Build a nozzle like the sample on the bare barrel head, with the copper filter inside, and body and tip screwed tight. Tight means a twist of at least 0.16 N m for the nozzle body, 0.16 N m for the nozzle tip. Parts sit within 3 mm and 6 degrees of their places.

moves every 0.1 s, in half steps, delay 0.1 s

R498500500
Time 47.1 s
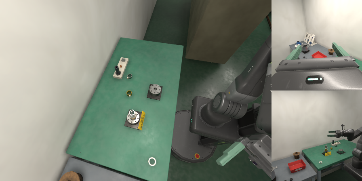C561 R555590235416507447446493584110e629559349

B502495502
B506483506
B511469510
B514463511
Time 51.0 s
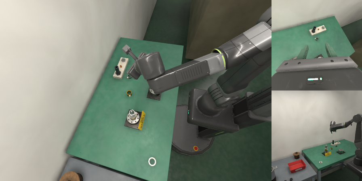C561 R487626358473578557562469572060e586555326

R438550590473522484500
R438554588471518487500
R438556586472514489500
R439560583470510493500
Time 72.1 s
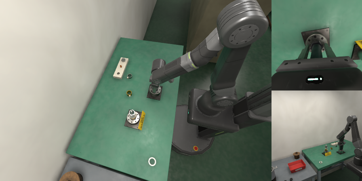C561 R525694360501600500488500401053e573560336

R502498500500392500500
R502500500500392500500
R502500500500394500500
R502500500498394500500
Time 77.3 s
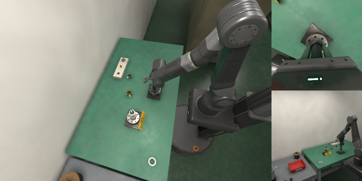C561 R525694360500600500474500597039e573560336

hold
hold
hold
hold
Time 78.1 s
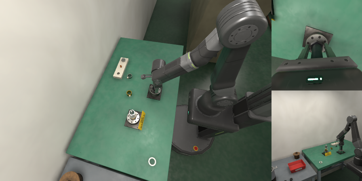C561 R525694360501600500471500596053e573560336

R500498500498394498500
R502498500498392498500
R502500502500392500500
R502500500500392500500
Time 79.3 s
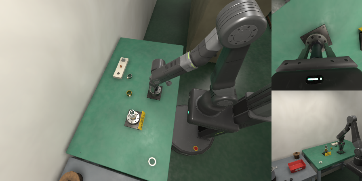C561 R525694360501600500459500409053e573560336

R502498500500394500500
R502498500498392500500
R502500500498392500500
R500500500500392500500
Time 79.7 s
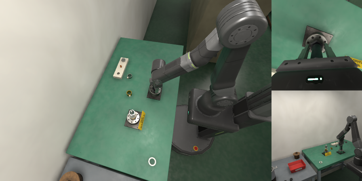C561 R526694360501600500537500407053e573560336

R500500500500392500500
R502498500500392500500
R502498500500394500500
R502498500498392500500
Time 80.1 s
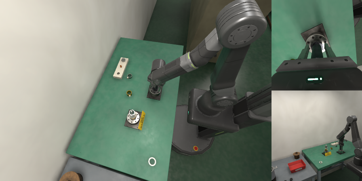C561 R525694360501600500593499462053e573560336

R502500500498392500500
R502500500500392500500
R502500500500400500500
R500498500500438500500
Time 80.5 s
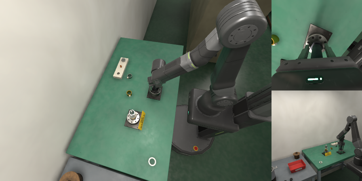C561 R526694360501600500592499540053e573560336

R500498500500478500500
hold
R502500500500500500460
R502500500500500500460
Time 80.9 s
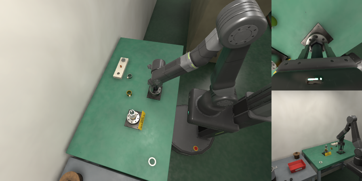C561 R525694360501600500583499556053e573560336

R502500500500500500460
hold
R502498500500500500460
R500498500500500500490
R500498500500500500490
R500498500500500500490
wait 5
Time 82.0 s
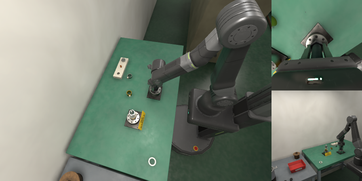C561 R525694360501600500583499556039e573560336

R502498500500548500500
R502498500500594500500
R500498500502610500500
R500498500502610500500
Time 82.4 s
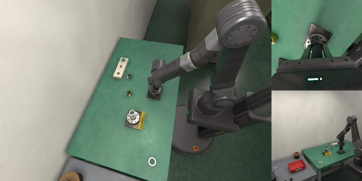C561 R525694360501600500600499505039e573560336

R500498500502612500500
R500498500502612500500
R500498500502612500500
R500498500504612499500
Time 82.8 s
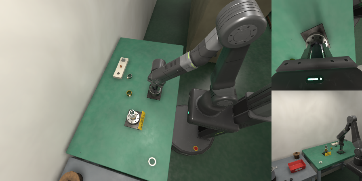C561 R526694360501600499578499437039e573560336

R500498500504612499500
R500498500502612500500
R500498500502612500500
R500498500502612500500
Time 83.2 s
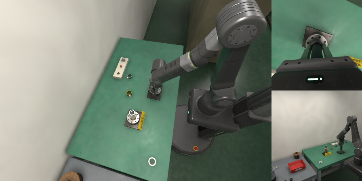C561 R526694360501600499495500400039e573560336

R500498500502612500500
R500498500502612500500
R500498500504612499500
R500498500504612499500
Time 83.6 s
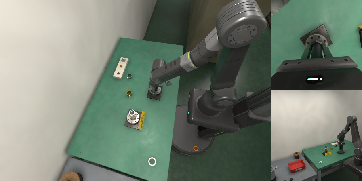C561 R525694360500600499422500437039e573560336

R500498500504612497500
R500498500502612498500
R500498500502612498500
R500498500502612498500
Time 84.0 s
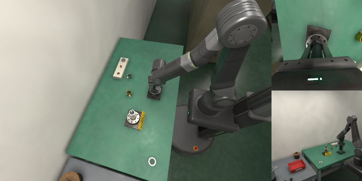C561 R525695360500600499401500516039e573560336

R500498500502612498500
R502498500502610498500
R502498500502610498500
R502498500502604498514
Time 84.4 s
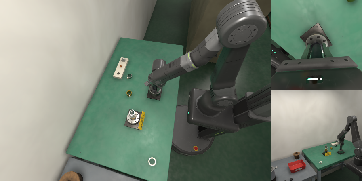C561 R525695360500600500445500584039e573560336

R502498500502566498500
R502498500502524498500
hold
R502500500500492498500
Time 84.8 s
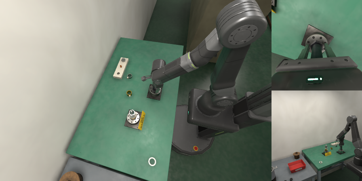C561 R525694360501600500472500596053e573560336

R500500500500458500500
R500498500500420500500
R502498500500402500500
R502500500498398500500
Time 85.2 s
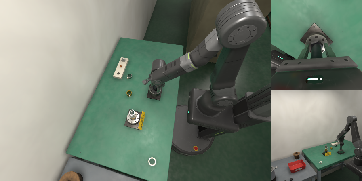C561 R525694360501600501430500571053e573560336

R502500500498398498500
R502498500500398498500
R502498500500398500500
R502500500498398500500
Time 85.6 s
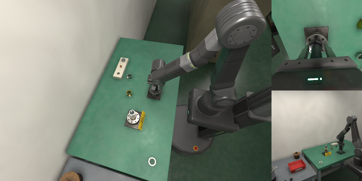C561 R525694360501600500400501503053e573560336

R502500500498400500500
R500500500500400500500
R502498500500398500500
R502498500500398500500
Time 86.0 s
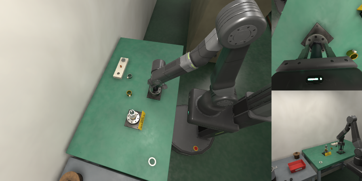C561 R525694360501600500426501433053e573560336

R502498500498398500500
R500500500498398498500
R500500502500398500500
R502500500500398500500
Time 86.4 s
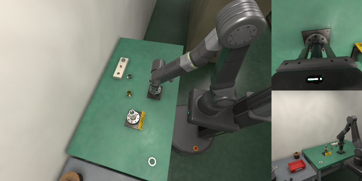C561 R525695360501600500492500400053e572560336

R504498499500398500500
R502498500500398500500
R500498500500400500500
R500500500498400500500
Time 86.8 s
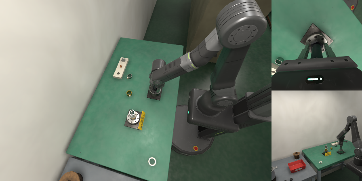C561 R526694360501600500556500417053e573560336

R502500500498398500500
R502500500500404500500
R502498500500440500500
hold
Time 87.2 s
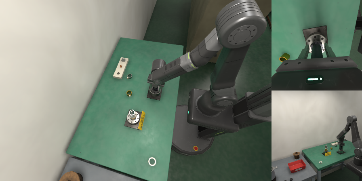C561 R525694360501600500597499475053e573560336

R500498500500498500500
R500500500500500500460
R502500500500500500460
R502500500500500500460
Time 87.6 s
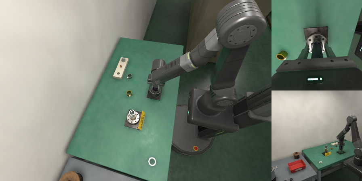C561 R525694360501600500597499477053e572560336

hold
R502498500500500500460
R500498500500500500490
R500498500500500500490
R500498500500500500490
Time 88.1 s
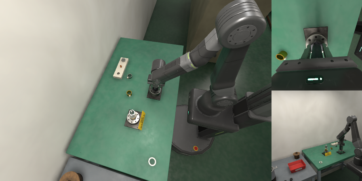C561 R526694360501600500597499477039e572560336

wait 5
R500498500502542500500
R500498500502586500500
R500498500502602500500
R500498500502602500500
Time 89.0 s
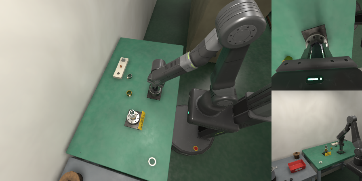C561 R526695360501600500580499441039e572560336

R500498500502602500500
R500498500502602500500
R500498500504602499500
R500498500504602499500
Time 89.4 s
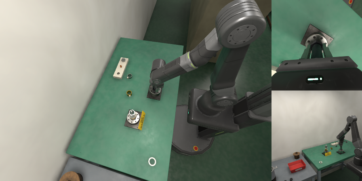C561 R526695360501600499518499402039e572560336

R500498500504602499500
R500498500504602499500
R500498500504604499500
R500498500504604499500
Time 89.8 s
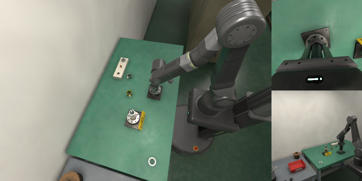C561 R526695360501600499446500416039e572560336

R500498500504602499500
R500498500504602499500
R500498500502602498500
R500498500502602498500
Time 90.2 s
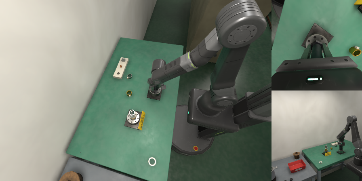C561 R525695360500600499403500477039e573560336

R500498500502602498500
R500498500502602498500
R502498500502602498500
R502498500502600498500
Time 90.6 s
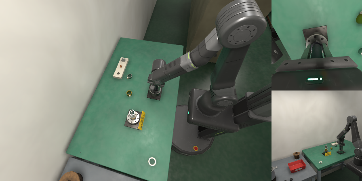C561 R525695360500600500413500550039e573560336

R502498500502594498500
R502498500502582498500
R502498500502562498500
R502498500502544498500
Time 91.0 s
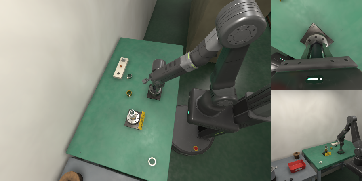C561 R525695360500600500461500592039e573560336

R502498500502526498500
hold
hold
R502498500500506500519
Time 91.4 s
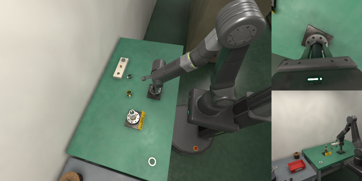C561 R525695360500600500473500596039e572560336

hold
hold
hold
hold
hold
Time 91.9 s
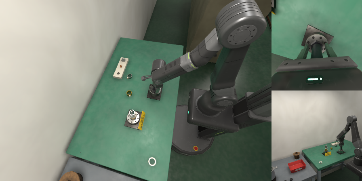C561 R526695360500600500475500597058e573560336

hold
hold
R500488500
R500472500
R502446500
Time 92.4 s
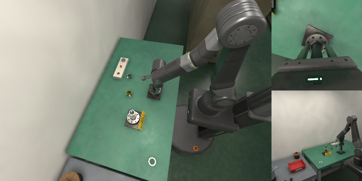C561 R525693360501600500476500597058e575559336

R502424500502498500500
R498412500504490501500
R492414501507478505500
R486440500515456504500
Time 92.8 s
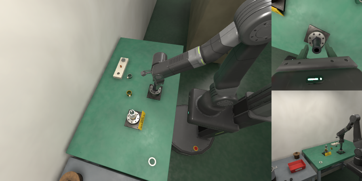C561 R525677360499600502471498596058e589554333

R480466499520436499500
R474484500523428494500
R472488501525428494500
R474492500525428490500
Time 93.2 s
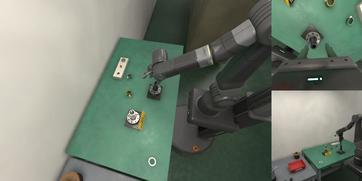C561 R520670360496599516431486571058e591554330

R474494500524430488500
R472494501524430486500
R471494499524430484500
R471496499525430481500
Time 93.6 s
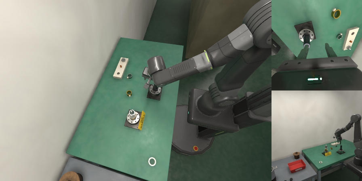C561 R514668360493595531404486523058e587555328

R469498499525432481500
R469498499525432480500
R469498499527432477500
R469498499528434475500
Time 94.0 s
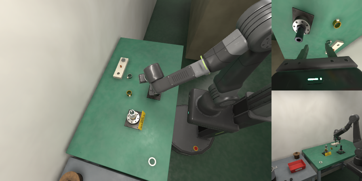C561 R507668360488589544405502470058e582556326

R469500497528434473500
R469500497528436473500
R469500497527436471500
R471502499529438469500
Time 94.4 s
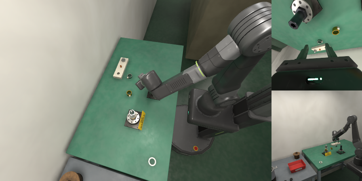C561 R500668359481582555433530432058e577558324

R471504499531438468500
R471506497531438468500
R469506497531440466500
R471508497532442464500
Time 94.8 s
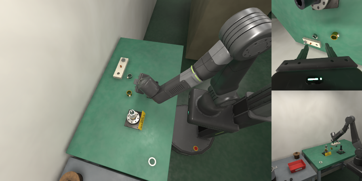C561 R493669358473574562480558421058e571561323

R471512497532442464500
R473514496532442462500
R475516496532444462500
R477518498534444462500
